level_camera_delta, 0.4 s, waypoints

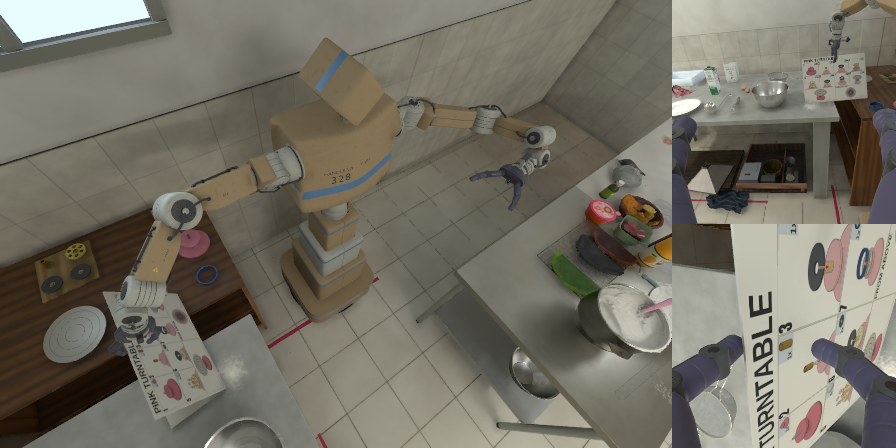R -504 973 157, -30 93 -21, 75 37 55, 48, tips 0 -37 145, 0 28 146. L 558 737 593, -78 7 -62, -62 5 79, 126, tips 0 75 146, 0 -74 147. Base. Camera 1235, 6 85 52, 100 -7 0

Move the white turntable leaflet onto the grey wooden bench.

R473515479496499505498t500505500i500502501 L500500500500500500500 B500500500
